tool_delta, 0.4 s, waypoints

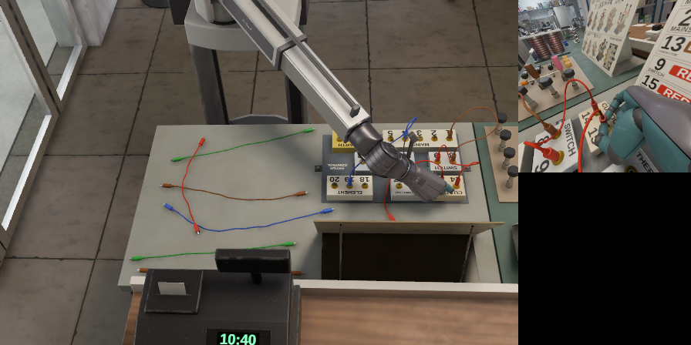R 374 1442 1147, 46 71 53, 65 13 -75, 0, tips 18 38 104, 20 58 103, 7 33 70, -8 29 64, -17 31 57. Base. Camera 1484, -7 76 64, 100 9 0

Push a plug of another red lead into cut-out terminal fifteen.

R493501508500500500501t504525479i504479484m500500500r500500498l500500501 B500500500
